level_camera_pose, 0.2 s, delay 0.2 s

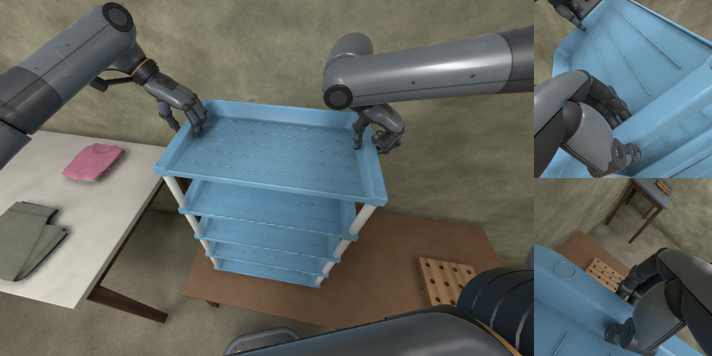R 249 345 392, 1 100 2, 99 -1 -16, 29, tips 17 21 123, 25 67 125, 6 67 124, -14 43 56. L -210 346 455, 1 100 2, -98 1 17, 30, tips 17 -24 123, 26 -70 124, 6 -70 125, -15 -70 122. Base. Head -10 50. Camera 1580, 0 77 64, 100 0 0
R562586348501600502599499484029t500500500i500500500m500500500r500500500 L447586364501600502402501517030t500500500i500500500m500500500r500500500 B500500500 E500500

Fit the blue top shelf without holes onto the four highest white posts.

R562591348502600502599499483015t508552474i498471488m500473486 L447591364500600502401500517015t508450473i498529489m500518493r500509497
